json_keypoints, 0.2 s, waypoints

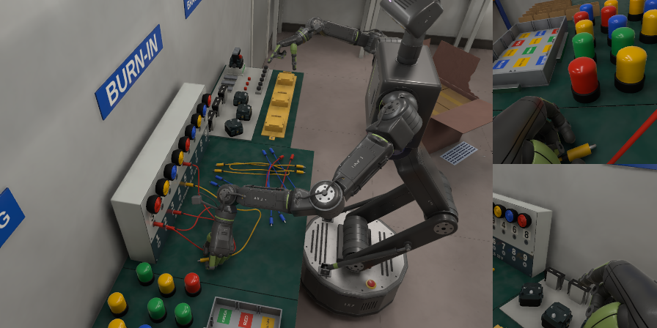R 446 -325 235, 13 55 -83, 92 25 31, 72, tips 15 -12 123, 16 105 124, 6 44 75, -10 40 66, -21 39 60. L 553 553 2, 39 17 -90, 38 -92 -1, 10, tips 18 -29 106, 18 -65 108, 7 -43 74, -10 -41 66, -21 -39 59. Base. Camera 300 1200 1030, 14 -73 -67, -98 -20 1
{"right": {"points": [431.0, -390.9, 334.1, 404.1, -336.7, 220.8, 488.6, -313.9, 248.9], "thumb": [15.1, -12.3, 123.0], "index": [15.5, 105.5, 123.8], "middle": [5.9, 43.9, 74.6], "ring": [-9.9, 40.1, 66.4], "little": [-21.1, 39.2, 60.1]}, "left": {"points": [506.0, 531.9, 110.3, 559.1, 538.7, 1.9, 547.5, 566.5, 2.2], "thumb": [18.1, -29.0, 106.0], "index": [17.8, -65.0, 107.6], "middle": [6.7, -43.1, 74.3], "ring": [-9.9, -40.7, 66.3], "little": [-20.9, -39.4, 59.3]}, "base": [0.0, 0.0, 0.000]}

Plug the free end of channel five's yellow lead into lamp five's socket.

{"right": {"points": [431.0, -390.7, 334.1, 404.1, -336.5, 220.7, 488.6, -313.7, 248.8], "thumb": [14.9, -12.0, 123.1], "index": [15.7, 105.6, 124.2], "middle": [5.9, 43.9, 74.5], "ring": [-10.0, 40.4, 66.4], "little": [-21.4, 39.3, 60.3]}, "left": {"points": [506.1, 531.1, 102.8, 559.3, 538.0, -5.6, 547.8, 565.8, -5.3], "thumb": [17.4, -29.5, 106.5], "index": [17.8, -64.9, 107.3], "middle": [6.7, -43.3, 73.7], "ring": [-10.0, -41.0, 66.8], "little": [-21.0, -39.5, 59.3]}, "base": [0.1, 0.0, 0.000]}
